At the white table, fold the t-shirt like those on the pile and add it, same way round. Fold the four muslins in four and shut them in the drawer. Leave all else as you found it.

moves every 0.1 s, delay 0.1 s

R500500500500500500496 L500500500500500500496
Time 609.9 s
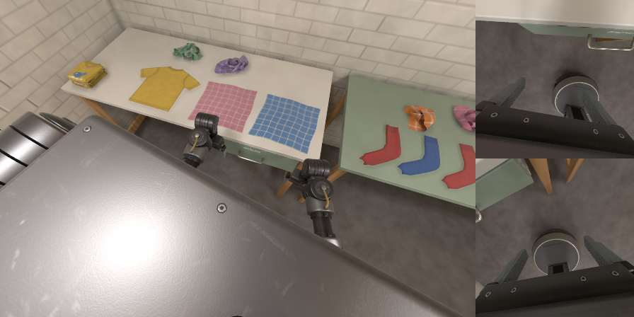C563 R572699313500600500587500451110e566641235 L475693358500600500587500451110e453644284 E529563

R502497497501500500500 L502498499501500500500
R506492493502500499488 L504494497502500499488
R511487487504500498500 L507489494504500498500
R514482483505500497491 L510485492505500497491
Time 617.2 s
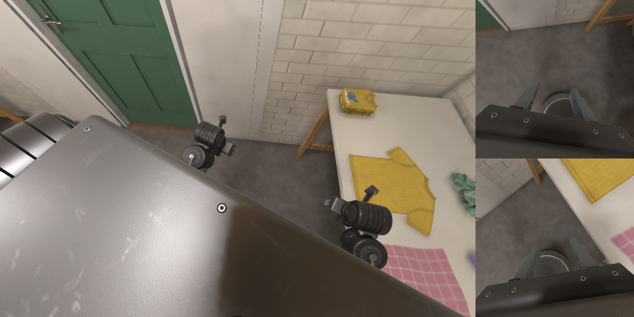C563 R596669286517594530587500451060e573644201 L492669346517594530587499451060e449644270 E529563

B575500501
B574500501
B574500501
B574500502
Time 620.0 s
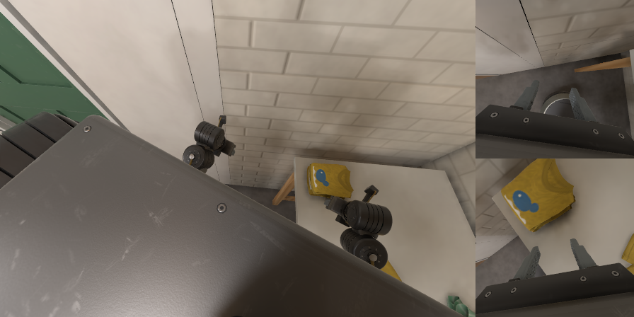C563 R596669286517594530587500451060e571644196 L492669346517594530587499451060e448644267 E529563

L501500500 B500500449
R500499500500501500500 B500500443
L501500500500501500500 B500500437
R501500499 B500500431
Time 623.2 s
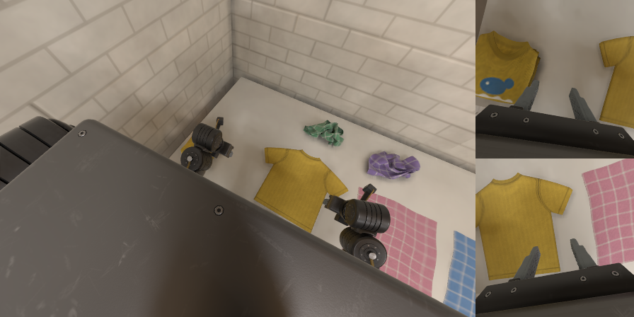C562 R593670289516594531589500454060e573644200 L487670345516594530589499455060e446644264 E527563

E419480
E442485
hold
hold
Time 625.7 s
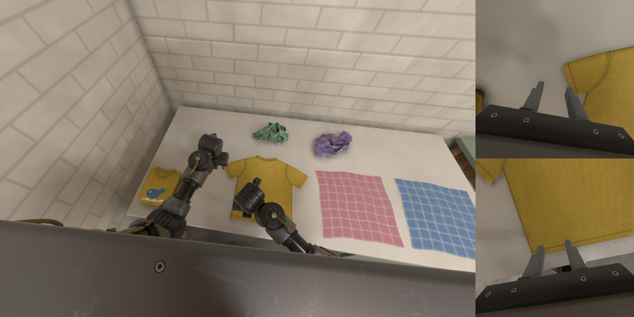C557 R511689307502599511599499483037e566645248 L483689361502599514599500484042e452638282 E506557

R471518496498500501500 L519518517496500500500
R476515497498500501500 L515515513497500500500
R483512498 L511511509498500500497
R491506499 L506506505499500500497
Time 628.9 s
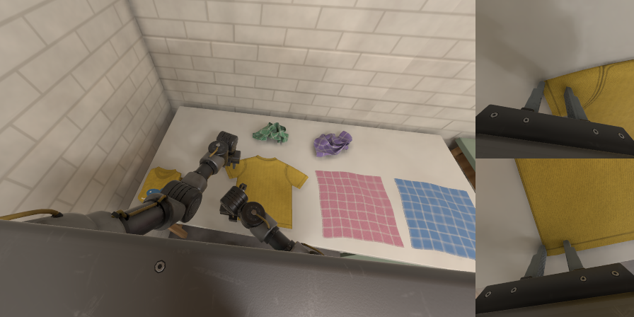C557 R502701305501600503599500484034e557644249 L493701368500600503599501484039e462629297 E506557

L500503500
hold
R500503500
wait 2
L500504500500500500503
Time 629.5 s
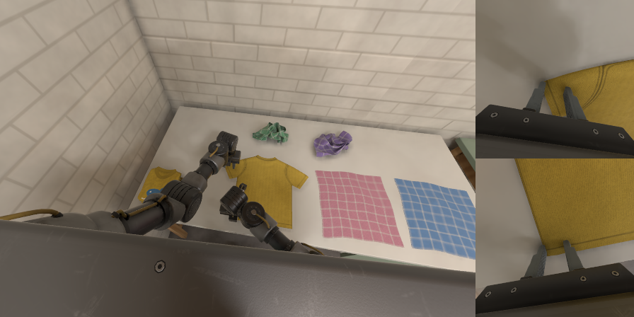C557 R502701305501600503599499484034e557644250 L493701368500600503599501483036e463628297 E506557

hold
hold
hold
L499503500500500500497
hold
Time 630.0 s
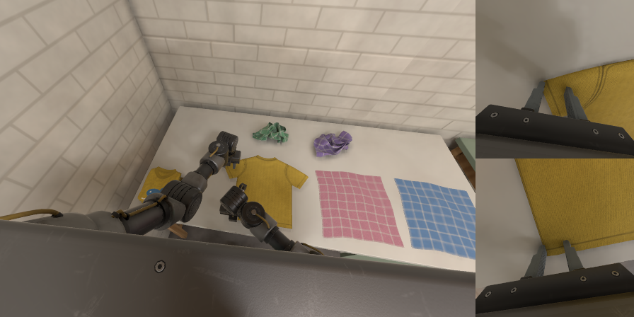C557 R502701305501600503599499484034e557644250 L493701368500600504599501483039e462628297 E506557

hold
hold
hold
R500503500500500501493 L500504500499500500496
R501502500 L501503500
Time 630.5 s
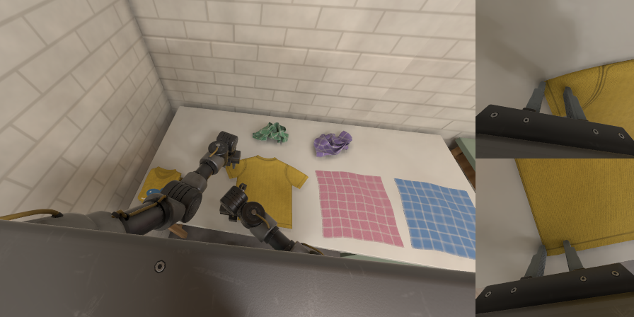C557 R502701305501600503599500484029e557644249 L493701368500600503599501483032e463628297 E506557

R502503500500500500495 L502503499500500500494
R503503500 L503503499
R503503499500500500496 L503503499500500500496
R503503499 L503504499
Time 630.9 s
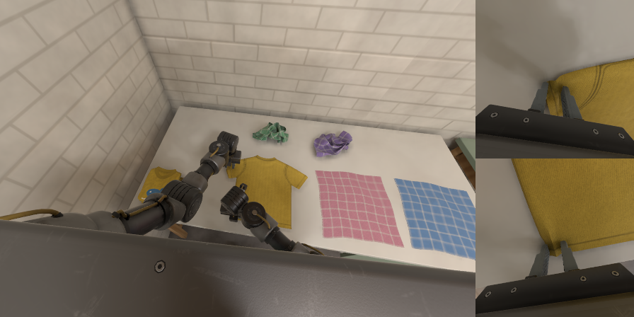C557 R503701305501600503599500484020e558644249 L495701367500600503599501483022e463628297 E506557

R503503499500500500495 L503504500500500500495
R504503499 L503503499
R504503500500500500497 L503503499500500500495
R504503500 L503503499
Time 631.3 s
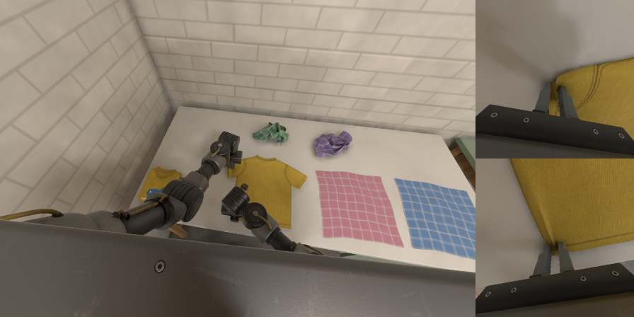C557 R504701305501600504599500484012e559644248 L496701367500600504599501484013e464628297 E506557

R504503500499500500496 L503503500500500500496
R504503499 L503503500
R503503499500500500497 L503503499500500500497
R504503499 L503503499
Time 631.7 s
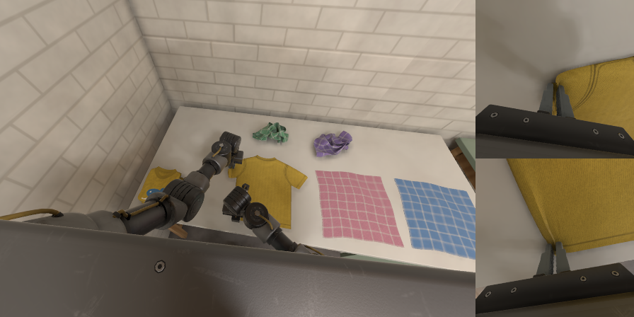C557 R505701304500600503599500484004e559644248 L497701367500600504599501484004e464628297 E506557

R504503500 L503503499
R504503500 L503503499
R504503500 L503503499
R503503500500500500490
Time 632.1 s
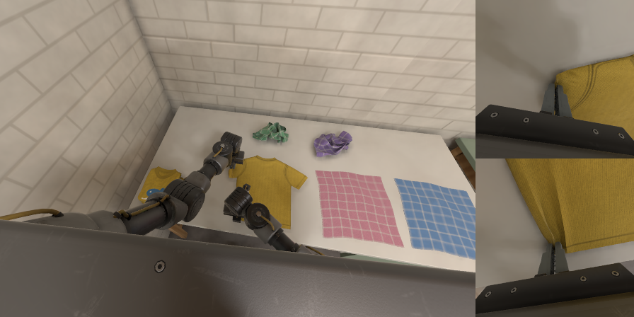C557 R506701304500600504599500484004e560645247 L498701367500600504599501484004e465628297 E506557

L502503500
hold
hold
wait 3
Le495499503
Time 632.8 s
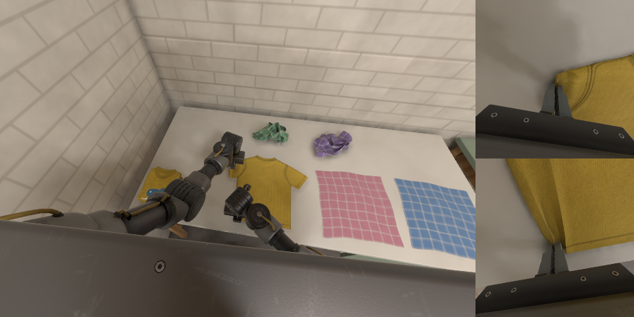C557 R506701304500600504599500484004e560645247 L498701367500600504599501484004e465627297 E506557

Le491499506
Le491498508
Le492497508
L500502500
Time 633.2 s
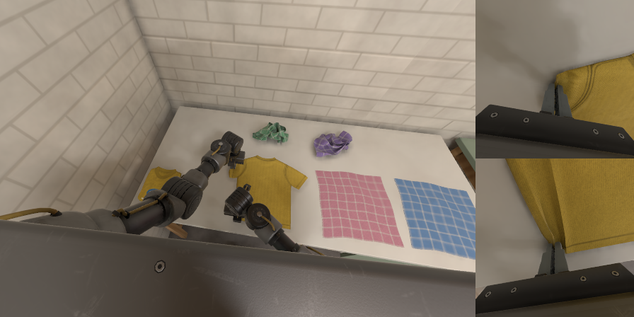C557 R506701304500600504599500484004e560645247 L498701367500600504599501484004e463627299 E506557

R502502499502500500500 L500499500501500499500
R502501499504500500500 L501494500504500498500
R502500500506500500500 L502489499506501498500
R502498500508501500500 L504485498507501498500
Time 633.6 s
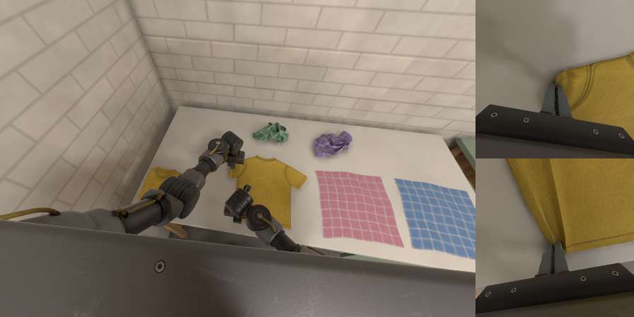C557 R506701304500600507599501484004e564645247 L498699366501600507599500484004e459629296 E506557

R502497500509501501500 L505483499508500498500
R502497500509500502500 L507484499509500498500
R502497500508500504500 L510485498509500499500e490507492
R502496499508501505500 L512485498508500499500e492504495
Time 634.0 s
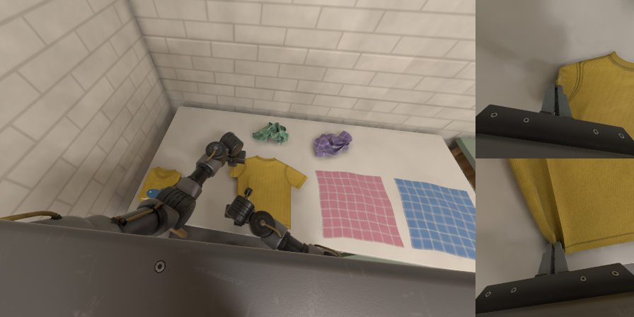C557 R507699304499598520599505483004e573645250 L501692366504598519599499483004e456633291 E506557

R502496499508501505500 L513486498507500499500e493503496
R503497500508500505500 L514489497507500498500
R503498500507500506500 L516491498507500498500
R503498500506501507500 L516492498506500499500
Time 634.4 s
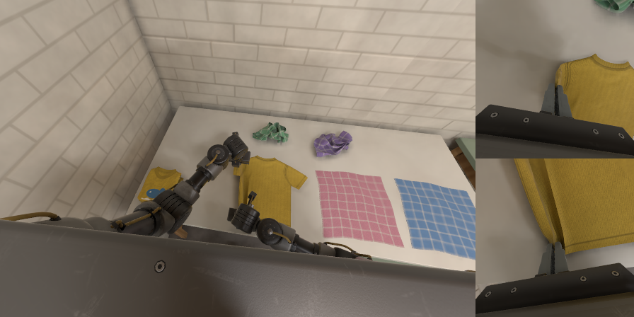C557 R508698304493595530598512483004e581643253 L506687365505596528599500483004e454634290 E506557

R503498499506501507500 L517493498506500499500
R503497499506501507500 L517494497506500499500
R503498499506501507500 L518495496506500499500
R503499499506501508500 L519496496505500499500
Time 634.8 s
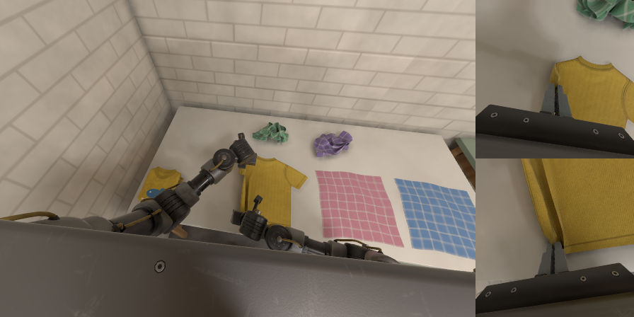C557 R509697304485591538596523484003e590641256 L513684364507593537599500483004e453634291 E506557

R504500499506501508500e519491513 L519499497505500499500
R505500499505502508500e517492509 L518500497504500499500
R505500500504501508500 L518502497503500499500
R503500499504501508500 L518505497503500499500
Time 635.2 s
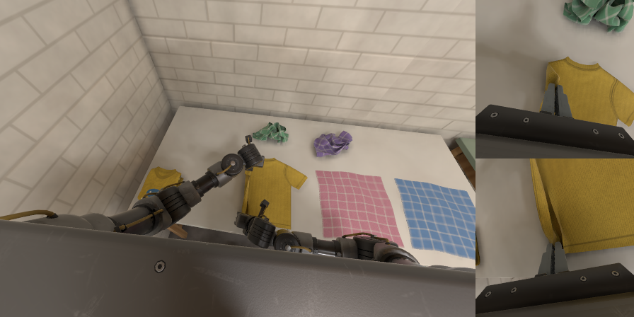C557 R511697303476586546592535484003e598638261 L521684363508590543599500483004e454633293 E506557

R504500499504501508500 L517506497503500499500
R504500499504501508500e511497497 L517507497503500500500
R504500499504501508500 L517508497503501500500
R504500500504501507500 L516509497
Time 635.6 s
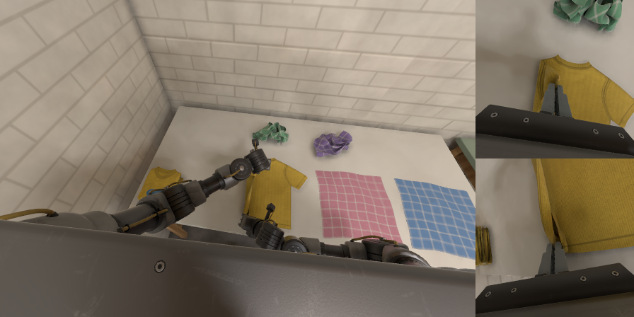C557 R513697303466579551587547485003e604636258 L529686361508588548599500483004e459630295 E506557

R504500499503501507500 L514509497501500499500
R504501498502500507500 L514510497
R503501499501500507500 L513512497
R504502499501500506500 L513513497
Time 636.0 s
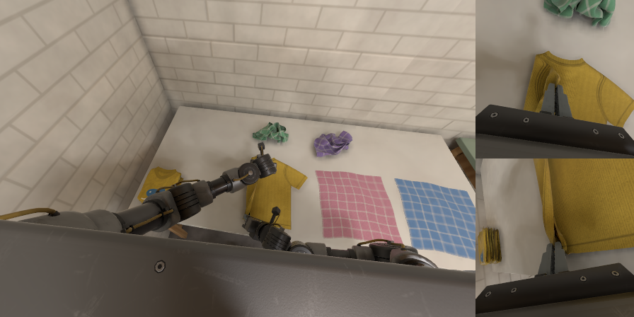C557 R514697303459573554582556486003e608635256 L535691360509587549599499483004e465629295 E506557

R503502500501500506500 L512513497
R503502500501500505500 L510512498
R502502500500500504500 L507509499e511494502
R501501499500500503500 L504506499e507495503
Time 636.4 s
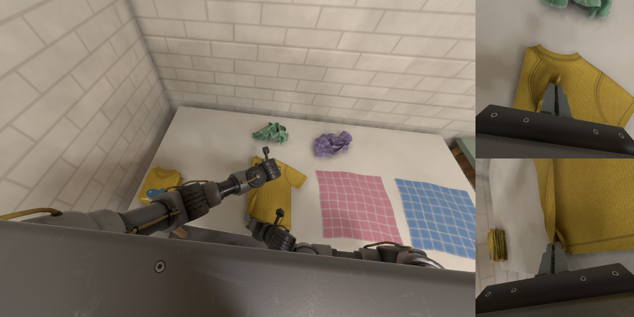C557 R515697303454569555577562487003e610634254 L539695359509587549599499483004e469627294 E506557

L502503500e503497502
Le501500501
hold
hold
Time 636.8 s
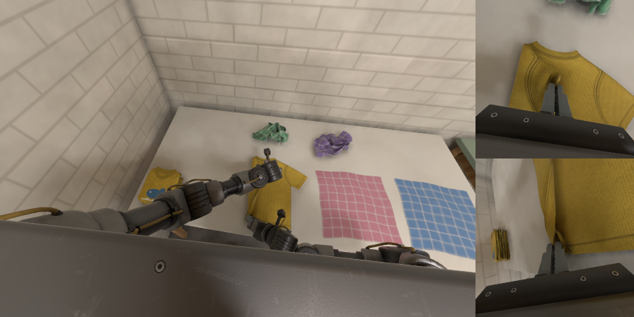C557 R516698302452568555576564487003e611634254 L541697359509587549599499483004e471626295 E506557

hold
R500501500
R499500500
R497499500500499499500
R495498501499499498500
R493496501498499497500
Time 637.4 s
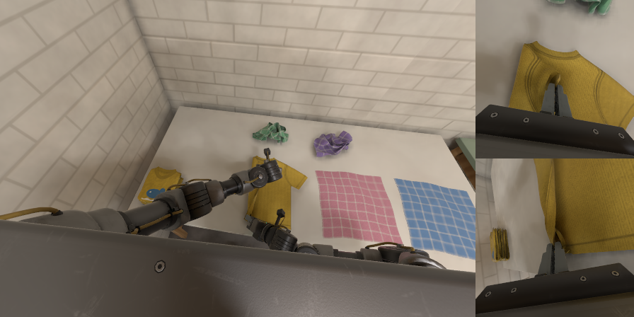C557 R515698302452569555576563487003e611634254 L540697359509587549599499483004e471626295 E506557

R493494502498499497500
R494493501498499497500
R497492500499499497500
R499490500e501498506
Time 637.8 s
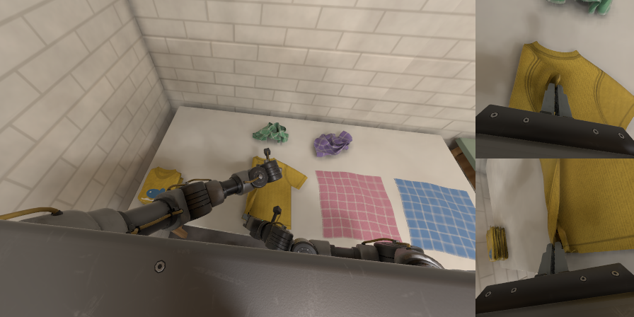C557 R512695303455572552580559487003e609634257 L541697359509587549599499483004e471626295 E506557

R500490500500500501500
R502493500500500503500
R506498499500500504500
R510499498501500505500
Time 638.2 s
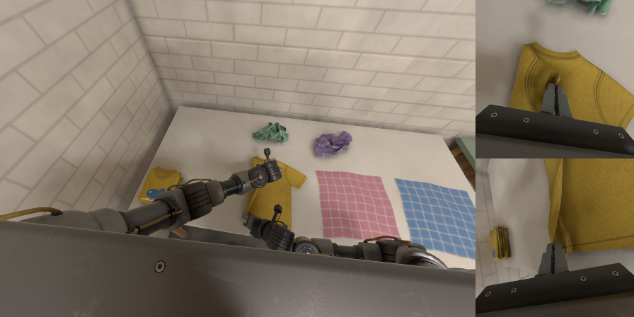C557 R514692303453571552578561487003e612633258 L541697359509587549599499483004e471626295 E506557

R511500497501500505500
R511501498501500505500
R509503498501500505500
R508506499501500505500
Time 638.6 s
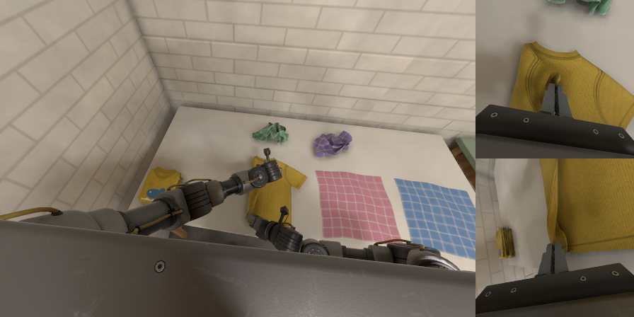C557 R517692302449568553574566488003e615631256 L540697359509587549599499483004e471626295 E506557

R506507499501500505500
R506507499
R506505498500500502500
R504505499
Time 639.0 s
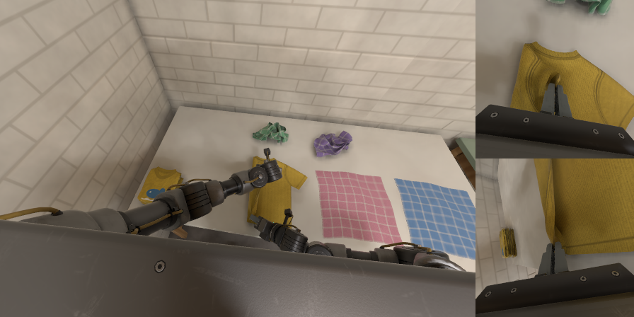C557 R520695302445564554571570488003e618630253 L540697359509587549599499483004e471626295 E506557

R502504500
hold
R500500500
hold
hold
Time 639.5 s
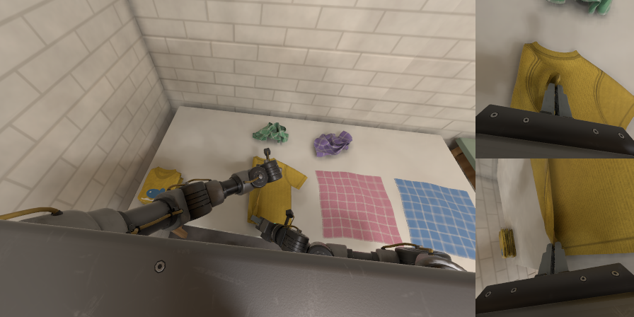C557 R521696301445564554570570488003e619630253 L540697359509587549599499483004e471626295 E506557

R499498500501500500510 L500500500500500501506
R498497500501500500507 L500500500501499501500
Le500496505
Le497494510
Le497493513
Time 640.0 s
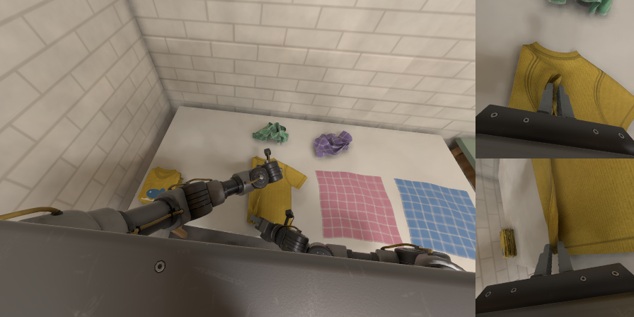C557 R521695302445563554570570489010e619630253 L541697359508587550599500484010e472626296 E506557

R500500500500500500508 L500500500500500500510e498493512
R501499500499500498500 L502500500e502494508
R502499499499500495500 L504500499
hold
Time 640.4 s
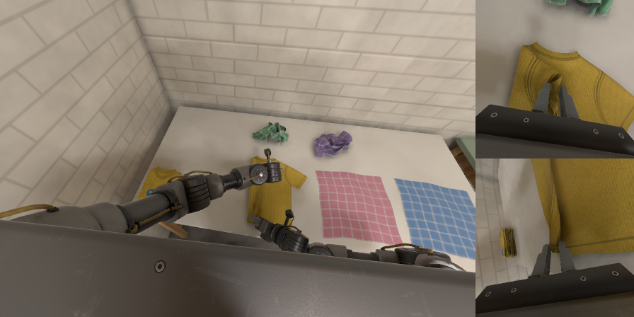C557 R521695301446565554571569488018e619630253 L541697359508586550599500484020e471623300 E506557

hold
hold
R501500500499500499500 L501500500
R505501500499500493500 L505500499
